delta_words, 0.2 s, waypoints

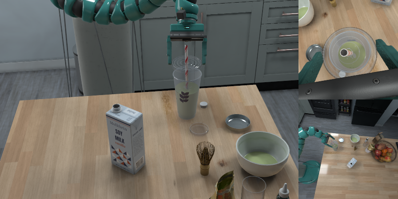R 96 716 1269, -5 75 -66, -100 0 6, 101. Camera 928, -2 56 83, 100 4 0

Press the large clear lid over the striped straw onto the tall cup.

R right 1 down 12 near 13 tipaway 0 close 10
